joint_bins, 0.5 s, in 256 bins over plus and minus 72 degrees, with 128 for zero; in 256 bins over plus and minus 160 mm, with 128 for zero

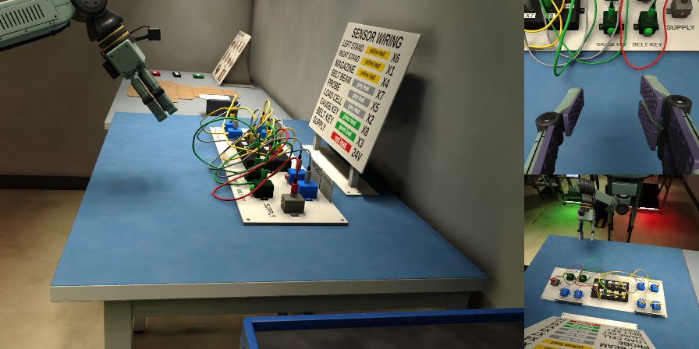R joints 87 111 -62 106 -79 75 30, 733 -188 173, 62 -1 -79, -1 -100 0, 54. Torso joints 521. Base. Camera 715 -1257 397, 21 92 -32, 98 -19 9

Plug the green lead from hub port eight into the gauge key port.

done
